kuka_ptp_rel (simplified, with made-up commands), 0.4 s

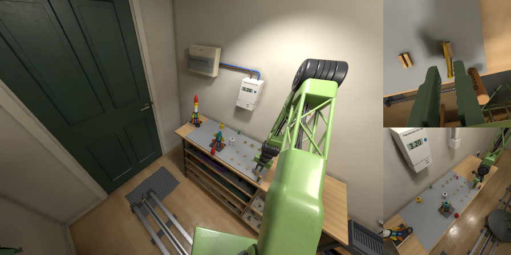R joints 17 52 127 1 2 15, 657 -183 70, -1 0 -100, -53 -85 0, 18. Torso joints 819. Base. Camera 25 210 931, 76 14 -63, 18 -98 0

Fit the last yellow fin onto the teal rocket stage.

PTP_REL {A1 0.04, A2 2.97, A3 -0.97, A4 -0.51, A5 -2.00, A6 0.47}
